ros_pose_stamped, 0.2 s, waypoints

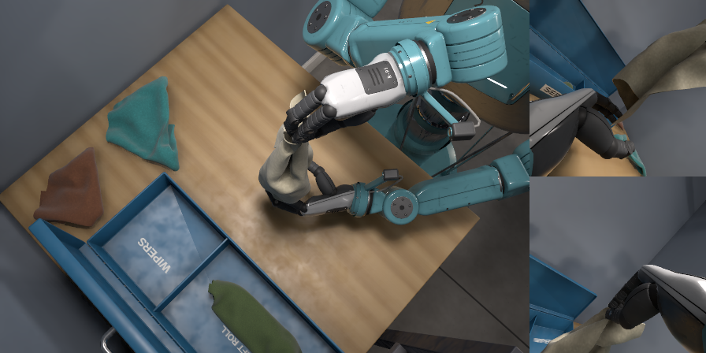R 532 -93 1256, 56 -31 -77, 68 -36 64, 0, tips 15 31 124, 18 45 123, 5 46 125. L 505 -124 990, 0 -100 7, -100 0 0, 47, tips 15 -16 124, 21 -78 126, 4 -78 125. Base. Camera 716 22 1773, -21 -20 -96, -70 72 1
right_pose: {position: {x: 0.5317, y: -0.0928, z: 1.2556}, orientation: {x: 0.805, y: 0.485, z: 0.172, w: 0.294}}
right_gripper: {position: 0.0000}
right_thumb: {thumb_x: 0.0145, thumb_y: 0.0313, thumb_z: 0.1239}
right_index: {index_x: 0.0177, index_y: 0.0453, index_z: 0.1233}
right_middle: {middle_x: 0.0052, middle_y: 0.0456, middle_z: 0.1247}
left_pose: {position: {x: 0.5055, y: -0.1243, z: 0.9901}, orientation: {x: 0.481, y: -0.484, z: 0.518, w: 0.517}}
left_gripper: {position: 0.0474}
left_thumb: {thumb_x: 0.0151, thumb_y: -0.0158, thumb_z: 0.1243}
left_index: {index_x: 0.0210, index_y: -0.0780, index_z: 0.1258}
left_middle: {middle_x: 0.0037, middle_y: -0.0784, middle_z: 0.1255}
base: {forward: 0.0000, left: 0.0000, turn_left: 0.000}

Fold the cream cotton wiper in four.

right_pose: {position: {x: 0.5315, y: -0.0923, z: 1.2556}, orientation: {x: 0.805, y: 0.485, z: 0.175, w: 0.295}}
right_thumb: {thumb_x: 0.0166, thumb_y: 0.0486, thumb_z: 0.1183}
right_index: {index_x: 0.0199, index_y: 0.0354, index_z: 0.1186}
right_middle: {middle_x: 0.0047, middle_y: 0.0411, middle_z: 0.1223}
left_pose: {position: {x: 0.5054, y: -0.1244, z: 0.9900}, orientation: {x: 0.481, y: -0.484, z: 0.517, w: 0.517}}
left_gripper: {position: 0.0471}
left_thumb: {thumb_x: 0.0147, thumb_y: -0.0160, thumb_z: 0.1243}
left_index: {index_x: 0.0210, index_y: -0.0777, index_z: 0.1258}
left_middle: {middle_x: 0.0037, middle_y: -0.0781, middle_z: 0.1255}
base: {forward: 0.0001, left: 0.0000, turn_left: 0.000}
